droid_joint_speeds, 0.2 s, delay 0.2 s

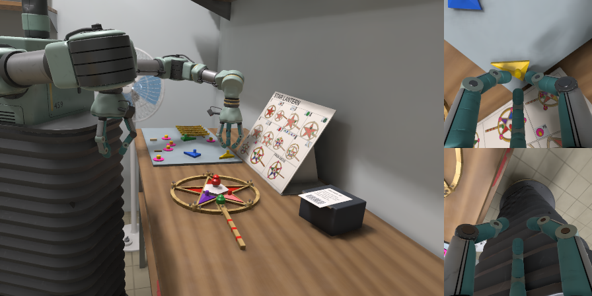R joints 98 19 -85 143 -114 107 62, 267 -61 149, 0 0 -100, -89 -46 0, 31, tips 0 -24 147, 20 12 146, -21 12 146. L joints 90 63 -97 91 -121 100 103, 496 422 63, 0 0 -100, -26 96 0, 24, tips 0 20 146, 17 -10 146, -17 -10 146. Torso joints 310. Base. Camera 698 -838 418, -17 94 -28, 98 19 6

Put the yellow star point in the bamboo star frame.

[0.00, 0.00, 0.00, 0.00, 0.00, 0.00, 0.00, 0.78, 0.000, 0.000, 0.000, 0.000, 0.000, 0.000, 0.000, 0.000, 0.000, -0.11, 0.00, 0.02, 0.01, 0.00, -0.11, 0.07, 0.87, 0.000, -0.008, -0.002, -0.012, 0.005, -0.002, 0.008, 0.001, -0.004, 0.000, 0.000, 0.000, 0.00]
